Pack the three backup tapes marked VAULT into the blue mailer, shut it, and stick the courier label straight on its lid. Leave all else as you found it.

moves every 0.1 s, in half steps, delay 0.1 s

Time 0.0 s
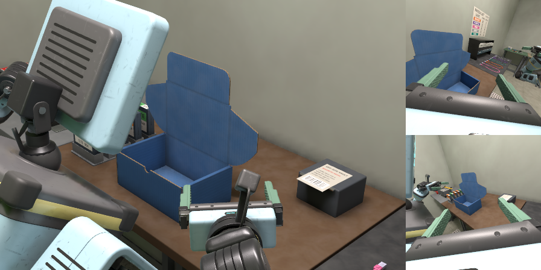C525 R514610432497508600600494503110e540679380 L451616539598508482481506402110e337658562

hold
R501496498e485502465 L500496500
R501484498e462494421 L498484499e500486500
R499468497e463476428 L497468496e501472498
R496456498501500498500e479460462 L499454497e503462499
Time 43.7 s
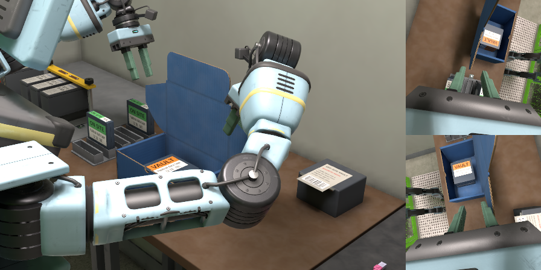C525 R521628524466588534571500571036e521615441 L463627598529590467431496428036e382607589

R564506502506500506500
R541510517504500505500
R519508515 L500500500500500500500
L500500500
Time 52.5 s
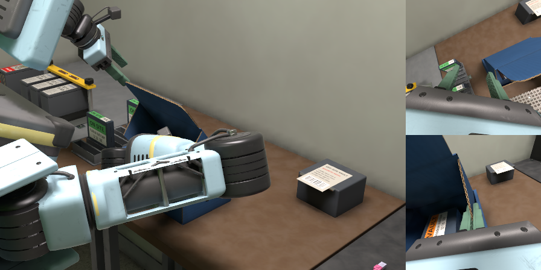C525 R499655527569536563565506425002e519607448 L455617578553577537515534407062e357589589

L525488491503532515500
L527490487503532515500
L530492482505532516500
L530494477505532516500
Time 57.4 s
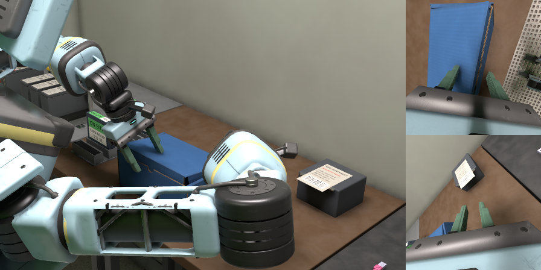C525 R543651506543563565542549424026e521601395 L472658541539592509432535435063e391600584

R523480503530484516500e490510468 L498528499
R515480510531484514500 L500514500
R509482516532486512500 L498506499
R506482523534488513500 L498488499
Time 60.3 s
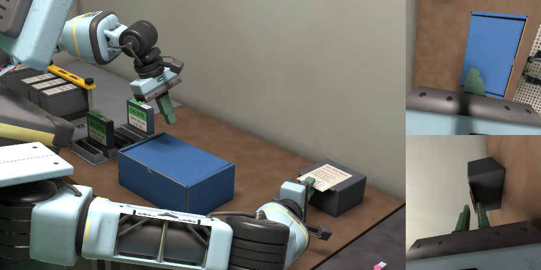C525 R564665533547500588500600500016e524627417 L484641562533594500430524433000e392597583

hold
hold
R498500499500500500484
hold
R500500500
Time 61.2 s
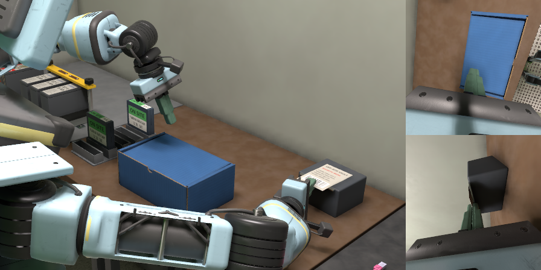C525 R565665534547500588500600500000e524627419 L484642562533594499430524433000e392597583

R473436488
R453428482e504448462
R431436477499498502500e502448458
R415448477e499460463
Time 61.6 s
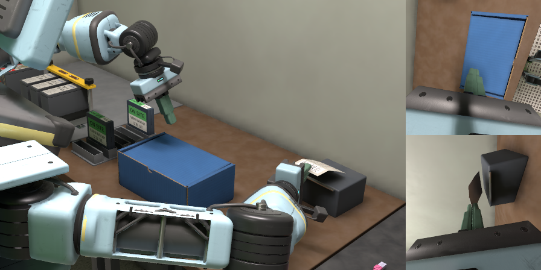C525 R559652531547500588500600500000e525619413 L484642562533594499430524433000e392598583

R404462481499498502500e498470474
R398474487499496502500e499478486
R396482492e500486500
R394488496500496500500e501490516
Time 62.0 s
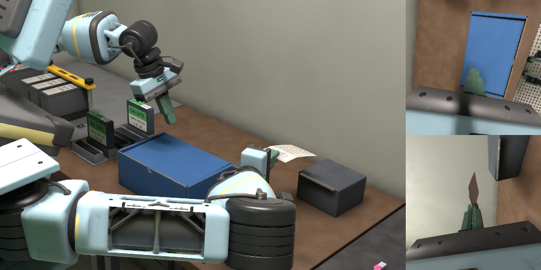C525 R539643527545502589499600499000e525611407 L484642562533594499430524433000e392597583

R393492502500496500500
R393500509499496502500
R394506516
R393506523499496502500e499508579
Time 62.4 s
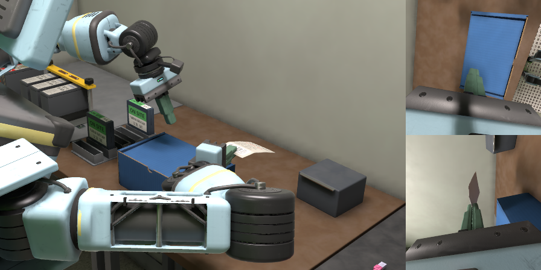C525 R515641526543503590498600498000e525611413 L484642562533594499430524433000e392597583

R396510531e492512596 Le498494499
R401512538500496500500e488516600
R408518546499496502500e476524605
R418518552499496502500e474522597
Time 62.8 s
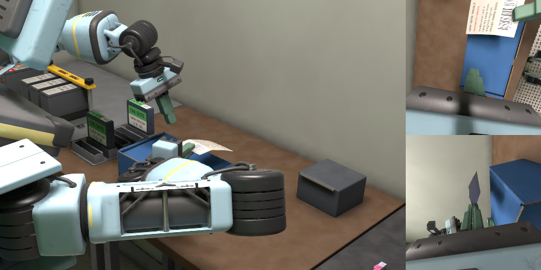C525 R493643532540504591497600497000e524614432 L484641562533594500430525433000e392597583

R439514547
R461512536
R482504517
R495502504
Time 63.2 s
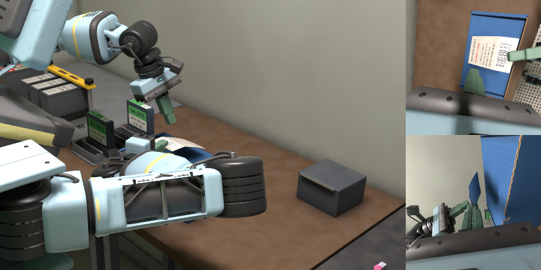C525 R479646542539505592497600497000e518619450 L484642562533594499430524433000e392597583

hold
hold
R500510500495500504500 L514512494500498500500
R498522499491500509500 L529524488500496500500
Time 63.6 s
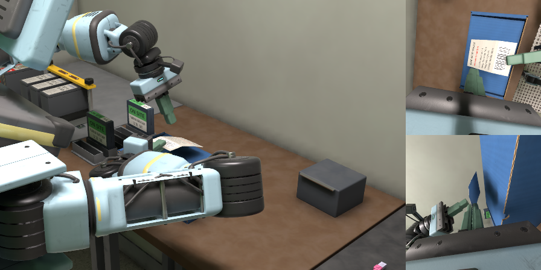C525 R478647543539505592497600497000e518619451 L484641562533594499430524433000e392597583

R498530499487500511500 L539534482500496500500
R497532501487500511500e499500502 L542538481500496500500
R497528501490500511500 L534538486500496500500
R497520501492500507500 L523536492500496500500
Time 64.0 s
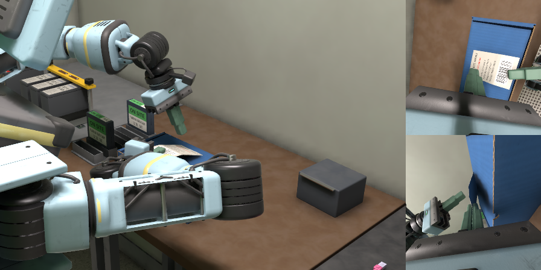C525 R478652543538515591489599488000e517620451 L492648558533594500432524431000e400600580

R498512499 L511536497
L503534499
L500526500
L500520500
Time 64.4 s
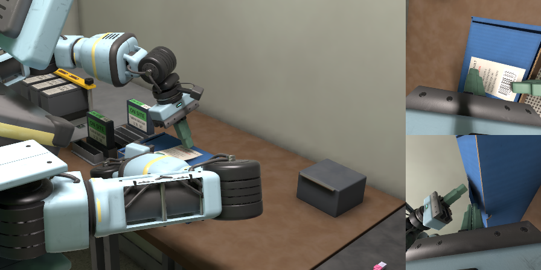C525 R477655543537520591486598485000e517621451 L495656557533594501433524430000e403603578

L500516500
L498516499
hold
L500516500
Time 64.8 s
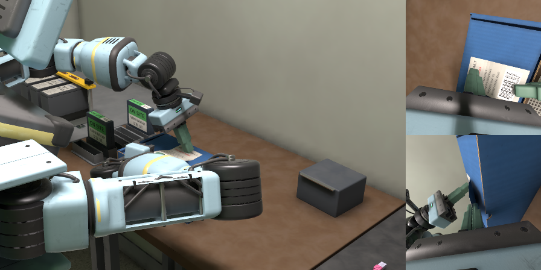C525 R477655543537519591486598485000e517621451 L495658557534594501433525430000e402605579

hold
hold
R502500501500500500512
hold
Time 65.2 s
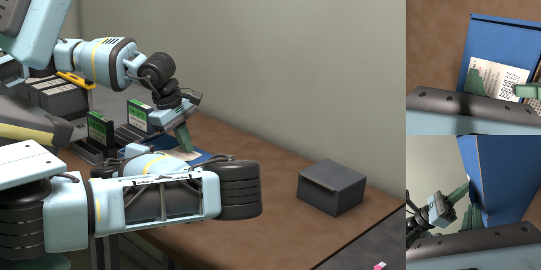C525 R477655543537519591486598485000e517621451 L495658557534594501433525430000e403605579

R502500501
hold
L496508498
L494494494
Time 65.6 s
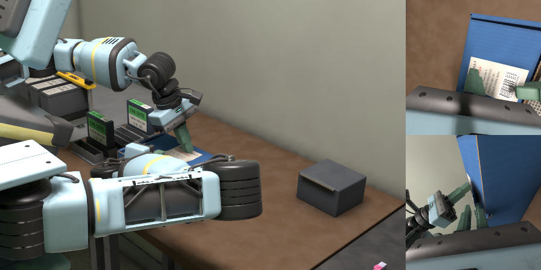C525 R477655543537519591486598485012e517621451 L495658557534594501433525430000e403605579

L483486484
L469488468
L469498465
L478514477
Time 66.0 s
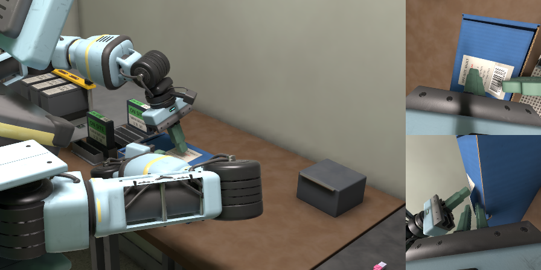C525 R477655543537519591486598485012e517621451 L490656552533594501433524430000e401603580

L491520491
L497520496
R493498492 L500516500
R480496478
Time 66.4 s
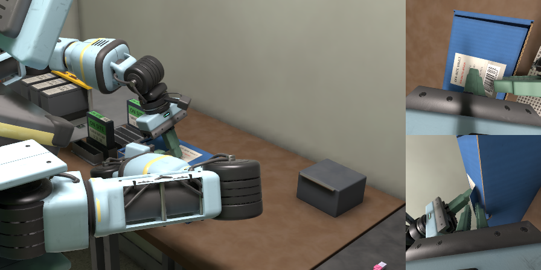C525 R477655542537519591486598485012e517621451 L488659550534594501433525430000e399604581

R483488464500498500500
R504476454499496502500e518478462
R533468450499496502500e529462432 L499506497e499494497
R558464449500494500500e533454400 L496494495
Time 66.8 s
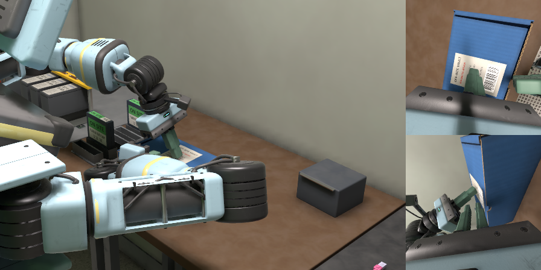C525 R476651534536520591486598484012e519619447 L488659550534594501433525430000e399604581

R575466452500492500500 L484486483
R582470455500492500500 L469486465
R584474456500492500500 L468498467
R588476458500492500500e494476370 L479516480
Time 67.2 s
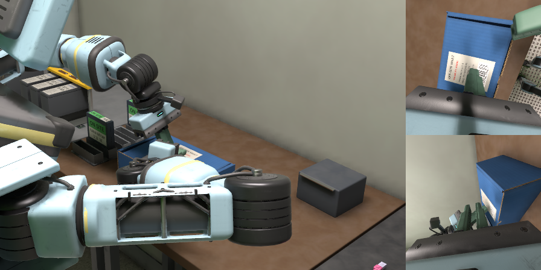C525 R492644524530520593487598484012e525611421 L484656545533594501433524430000e398602581

R589476461500494500540e486480382 L491522491
R583478463500494500540e480488401 L497520496
R570482467500494500540 L498514499
R552488475499496502540
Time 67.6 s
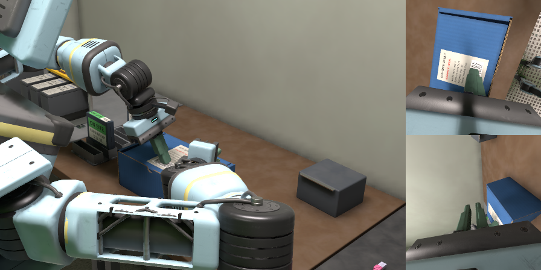C525 R511639515526519595488598483012e522607395 L482659544534594501433525430000e397602582

R532490487500496500540
R514498496500498500540
R502500501500500500531
hold
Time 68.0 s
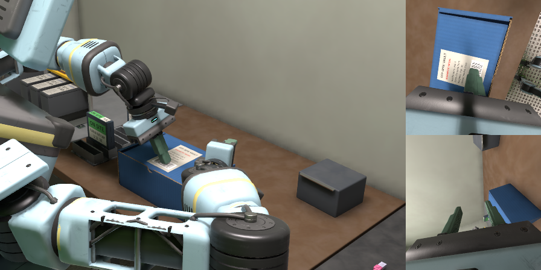C525 R516638513524519595488598483060e520607387 L482659544534594501433525430000e397603582

hold
R502500501
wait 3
L499492497
L497470501
